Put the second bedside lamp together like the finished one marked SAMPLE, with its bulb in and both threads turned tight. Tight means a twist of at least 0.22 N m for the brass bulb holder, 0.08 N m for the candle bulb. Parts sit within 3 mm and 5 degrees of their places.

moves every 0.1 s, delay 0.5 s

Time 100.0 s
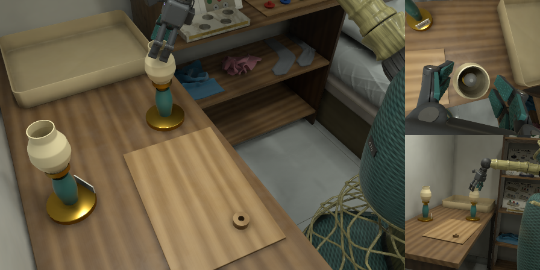C545 R471632468459591498496501600080e575588559

R518460500e512488500
R519458500e513486499
R518459500e512485498
R514467500e509488497
R510477499e506492497
R505490499e502496498
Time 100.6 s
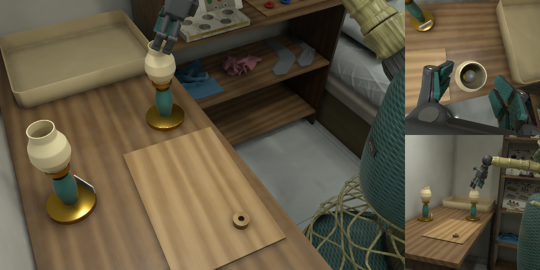C545 R476622469459591498496501600080e579584559

R502497500
R500500500
hold
hold
hold
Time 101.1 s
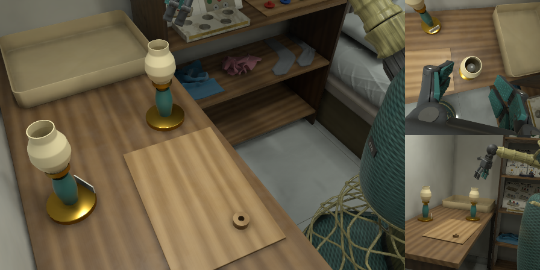C545 R484605469459591497496501600080e584579559

hold
hold
hold
hold
hold
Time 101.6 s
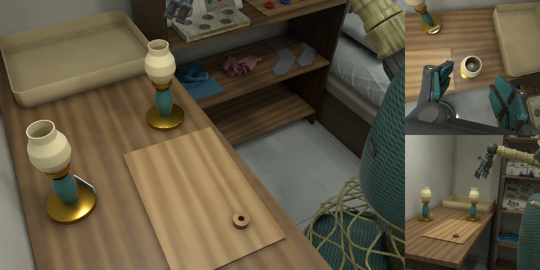C545 R484605469459591498496501600080e584579559

hold
hold
hold
hold
hold
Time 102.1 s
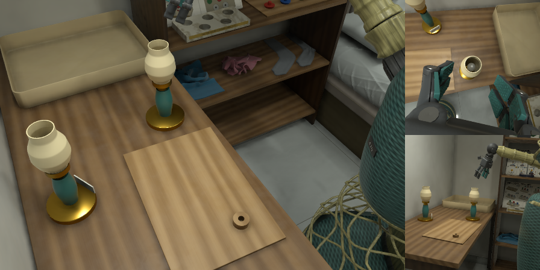C545 R484605469459591498496501600080e584579559

done
